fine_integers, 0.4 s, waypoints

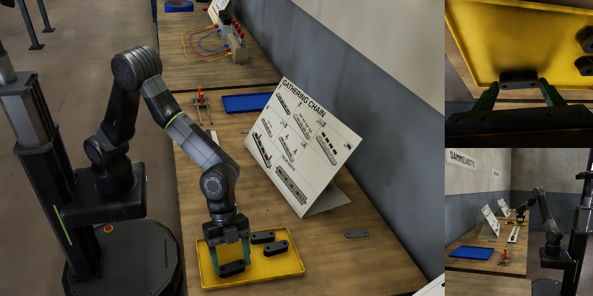R 416 -531 37, 8 -47 -88, 98 18 -1, 73. Base. Camera 301 -1015 793, 14 78 -61, 98 -17 0
41591,-53113,3729,17427,20957,-4519,7313,0,0,0

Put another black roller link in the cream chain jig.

41811,-48940,8062,16135,21826,-4173,6317,2,-1,0
